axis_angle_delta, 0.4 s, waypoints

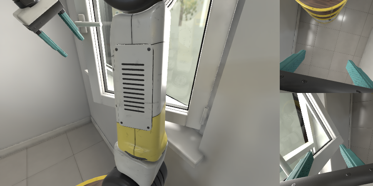R 468 -156 1356, 22 -54 -81, -12 81 -57, 72. L 495 155 1322, 0 0 -100, 0 100 0, 110. Camera -64 -54 1429, 70 -53 -48, -60 -80 0

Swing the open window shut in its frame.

right position: -1.2 -0.6 2.6; rotation: -0.92 -0.29 0.27 25.3
left position: 0.0 0.0 0.0; rotation: -0.09 -0.99 0.11 0.1
